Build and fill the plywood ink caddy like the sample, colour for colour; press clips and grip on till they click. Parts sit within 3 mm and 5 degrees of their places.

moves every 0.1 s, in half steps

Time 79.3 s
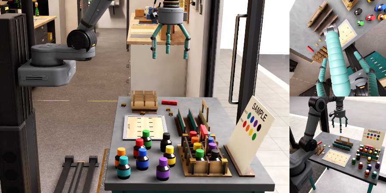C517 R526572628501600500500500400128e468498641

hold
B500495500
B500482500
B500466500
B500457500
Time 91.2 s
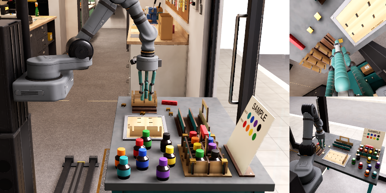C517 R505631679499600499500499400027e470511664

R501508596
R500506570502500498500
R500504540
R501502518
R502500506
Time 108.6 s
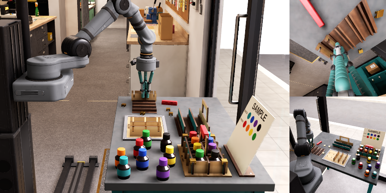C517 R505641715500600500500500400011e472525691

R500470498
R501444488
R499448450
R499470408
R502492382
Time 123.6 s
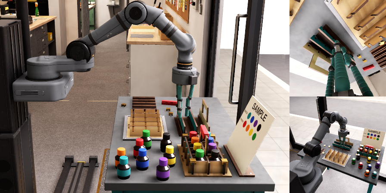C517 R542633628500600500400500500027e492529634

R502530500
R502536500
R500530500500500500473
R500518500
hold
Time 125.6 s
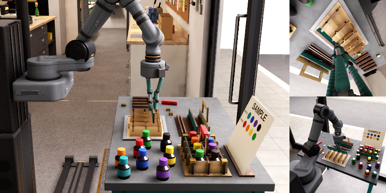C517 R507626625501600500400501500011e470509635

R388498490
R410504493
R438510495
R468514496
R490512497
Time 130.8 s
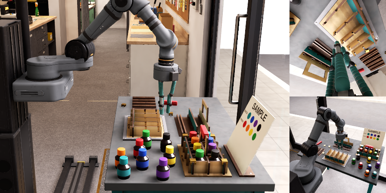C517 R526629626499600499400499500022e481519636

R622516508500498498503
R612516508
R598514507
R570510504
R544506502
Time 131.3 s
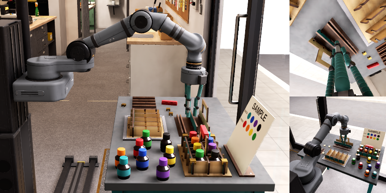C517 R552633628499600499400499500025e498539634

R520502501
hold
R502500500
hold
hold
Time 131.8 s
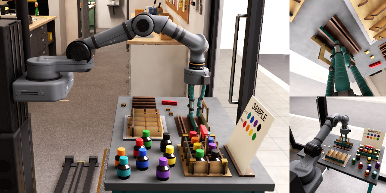C517 R555633628500600500400500500025e499541634

hold
R500514500
R502530500
R502536500
R502530500502500500475
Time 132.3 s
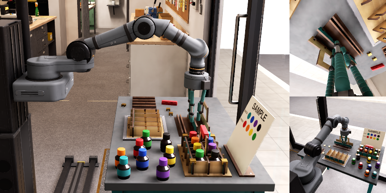C517 R555639628500600500400500499025e500543634

R500518500
R500506498
hold
hold
hold
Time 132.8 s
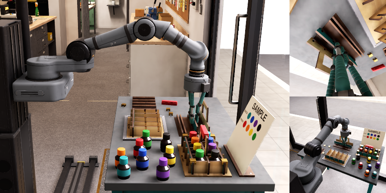C517 R555641628500600500400500500012e501545633

hold
hold
R500476500
R492452500
R458444494
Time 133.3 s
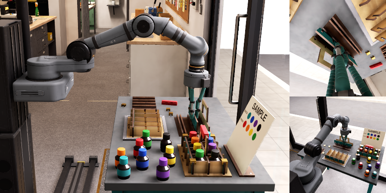C517 R554634628500600500400500499011e500541633

R418454490
R395464487
R388474488
R389482486
R395486487
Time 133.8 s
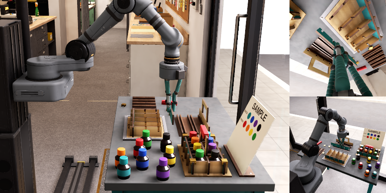C517 R526627624502600500400502499011e482519634

R414494490
R438502493
R470508496
R490510499
hold
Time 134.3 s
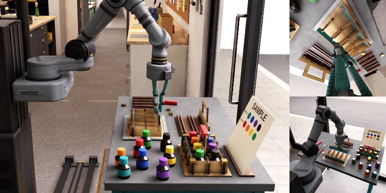C517 R515628623500600500400500500011e474513634

hold
hold
hold
hold
R500514498500502498500
R500526498
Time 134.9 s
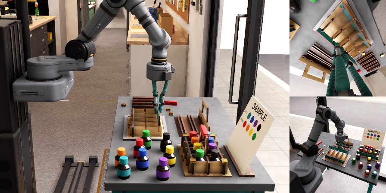C517 R515629623500600500400500500011e475514634

R500532500502502498500
R502530500
R500518500
R500506500
hold
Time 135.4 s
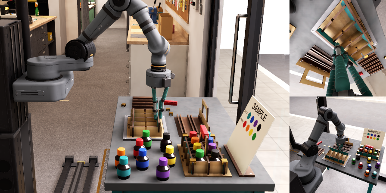C517 R516635623501600501400501501011e478516633

hold
hold
R498502500
R498504500
R500508500
R500512500498500502500
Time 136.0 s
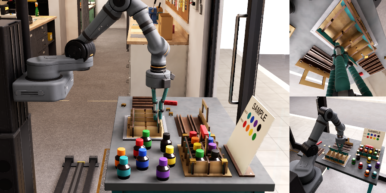C517 R515636622501600501400501501011e478517633

R500516500
R500520502
R500520500
R500516500
R500508500
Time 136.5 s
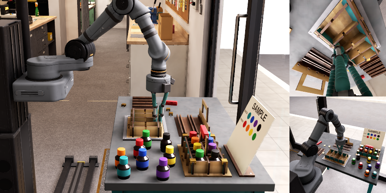C517 R515640623500600500400500501011e481520633

hold
R500502500
hold
R500502500500500500510
R500502500500500500506
hold
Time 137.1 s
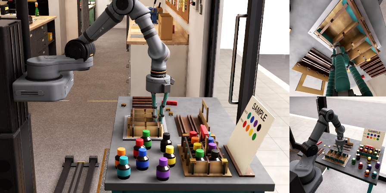C517 R515641623501600500400501501017e481520633

hold
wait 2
R500494500
R500486500
R500480502
R500474502
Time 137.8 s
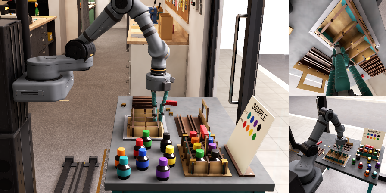C517 R515638623501600500400501501017e480518633

R502458500
R510440501500500500503
R544440508500500498500
R579450518500500496504
R603466523500500494500
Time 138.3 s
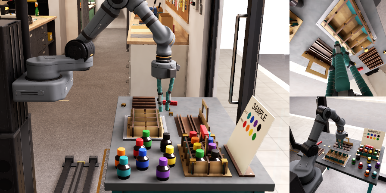C517 R521626624502600500400502501021e477515635

R611476524500500492500
R611480524500500492500
R611478524500500492504
R611484524498498492500
R607488522499498490500
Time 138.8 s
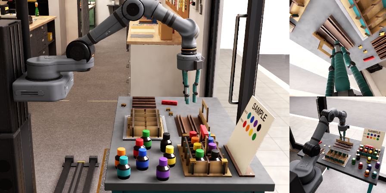C517 R553618631508600500400508500026e491528637

R585494516
R562498511500500494500
R538500506
R520500505
R508500502
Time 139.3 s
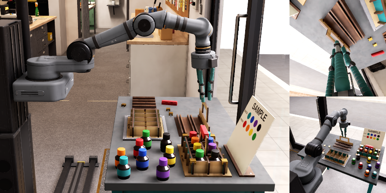C517 R567617634511599499401511500026e500541636

hold
R502500500500500498500
hold
R500500500
hold
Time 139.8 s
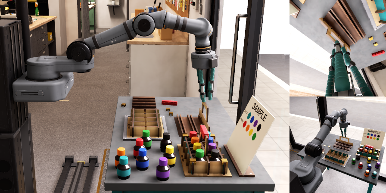C517 R568617635512599500401512500026e500541637

hold
R498514500
R498528500
R500534500
R498528500502500500474
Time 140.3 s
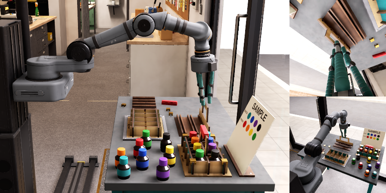C517 R567622635512599500401512500026e500541637

R488516499
R480506499
R484500501
hold
hold
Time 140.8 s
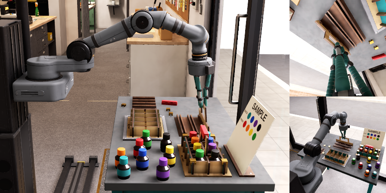C517 R565624635512599500401512500012e498538637

hold
hold
hold
R496476500
R490452499
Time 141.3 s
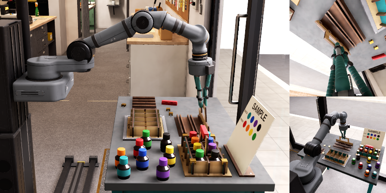C517 R565624635512599500401512500011e498538638

R460434494500500500500
R426444492500500502500
R404466493500500506500
R392484494499500510500
R386490492499502510500
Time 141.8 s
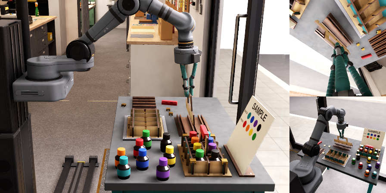C517 R546612633510599500401510500011e483519639

R384490492499502510500
R384492492499500510500
R386492492499500510500
R390494492499500510500
R396496493499500510500
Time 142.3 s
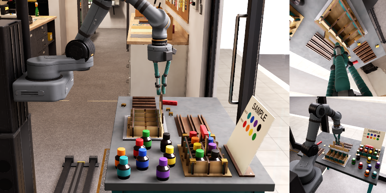C517 R515610630504600500400504501011e463506641

R418502494500500508500
R444510495
R474512497
R492510500500500504500
hold
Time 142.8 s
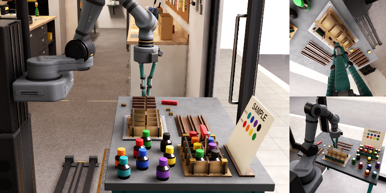C517 R502611629501600500400501501011e456503641

hold
R500500500
hold
hold
hold
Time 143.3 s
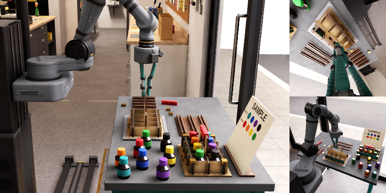C517 R502612629500600500400500501011e456503641

R500512498504500498500
R500524498506500496500
R498530498506500498500
R498526500
R500516500
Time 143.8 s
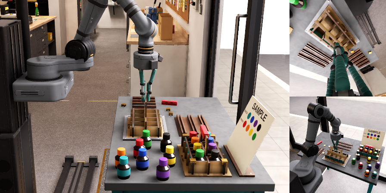C517 R502618629501600503400501501011e459504639

hold
R500500500
hold
hold
R500500500
R500502500
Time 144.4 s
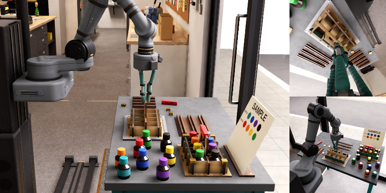C517 R502618629501600503400501501011e460504639

R500508500
R500512500
R500516500498500500500
R500520500
R500520500
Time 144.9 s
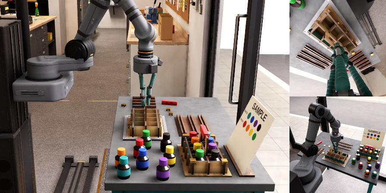C517 R502622629501600502400501501011e462506639

R500516500
R500508500
R500502500
hold
hold
R500502500500500500513
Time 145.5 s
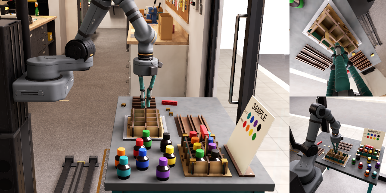C517 R502624629501600503400501501011e464506638

hold
hold
hold
hold
hold
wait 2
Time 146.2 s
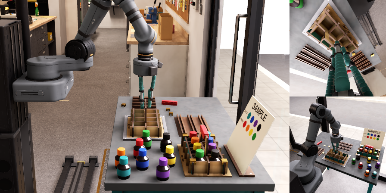C517 R502624629501600503400501501024e464506638

R502470500
R500442498500498500500
R497426482500488500500
R492430460500476500503
R488462425500456500500
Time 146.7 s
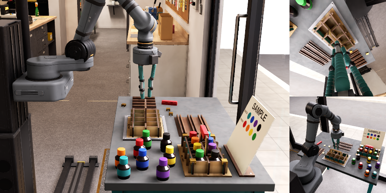C517 R502610625502600502400502492026e455502638

R481502399500438500503
R478522387500430500500
R478522387500430500500
R480520387498430500500
R480520389498430498504
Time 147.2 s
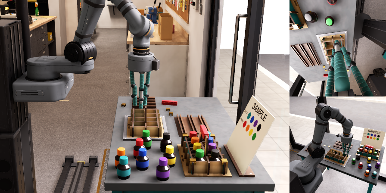C517 R497614597500600502423502436029e457503619

R480522389498428498500
R478522387498428498500
R480520387498430500500
R480520389498430500504
R480522389500428498500
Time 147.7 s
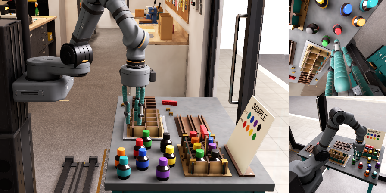C517 R491619566500600501478501402036e458508596

R480522389500430498500
R478522387498430498500
R480522389498430498503
R482520393498432498500
R481518401498436498500
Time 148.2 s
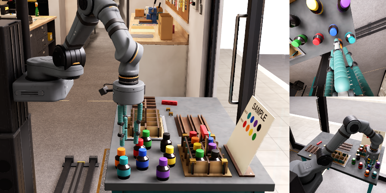C517 R486625536500600501542501409040e456517572

R486514423498450498500
R491510449498468500500
R497504478498484500500
R500500494
hold
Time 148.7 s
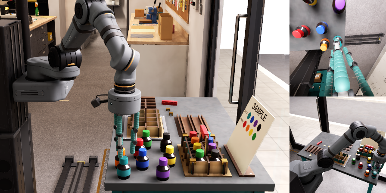C517 R483628524500600501565501424040e454522564

hold
hold
hold
R500516498
R498530496
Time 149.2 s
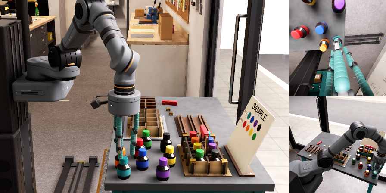C517 R483630524500600501564501423040e455522563

R498536494
R500530498498500500482
R502518500
R502508502
hold
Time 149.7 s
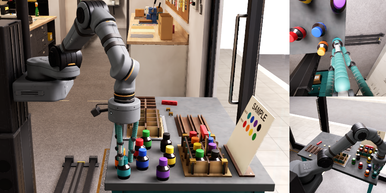C517 R483635523500600500564500423027e456525561

hold
R500474502
R502444504500500500494
R505414518
R510400537500498500500
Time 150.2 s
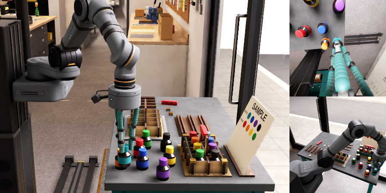C517 R484622526500600499564499423026e454520566

R519408565502496500500
R526428587e502456578
R531454604502496502500e508462585
R534472614500496502500
R532482616500494502500
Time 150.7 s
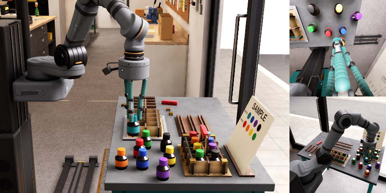C517 R491607551500600499567499426026e453508587

R532482614
R534482614502496500500
R534484614502494500500
R532484614
R532484616502496500500
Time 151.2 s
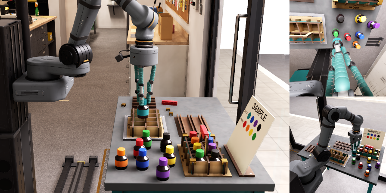C517 R500603582500600499570499429026e454503606

R532484616502496500500
R532484614502494500500
R534486612500494500500
R534492614500496500500
R534500616500496500500
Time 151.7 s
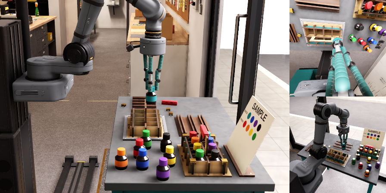C517 R508600610500600499573500432026e456502623

R532510612502496500500
R531532606502496500500
R525554597502496498500
R507568592502496498500
R490570584500496498500
